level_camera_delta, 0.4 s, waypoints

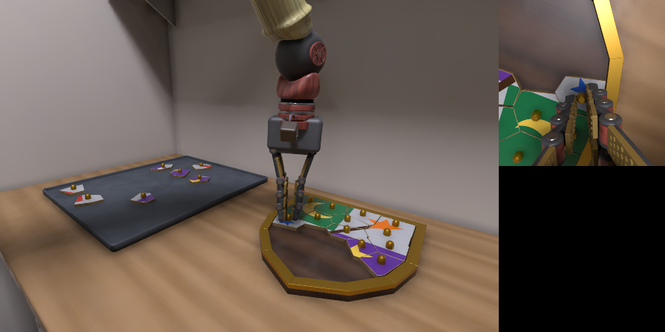R 81 226 456, -1 100 0, -97 -1 24, 11. Base. Camera 265, 0 29 96, 100 -1 0

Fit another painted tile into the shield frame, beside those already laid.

R500502502500500500513 B500501500
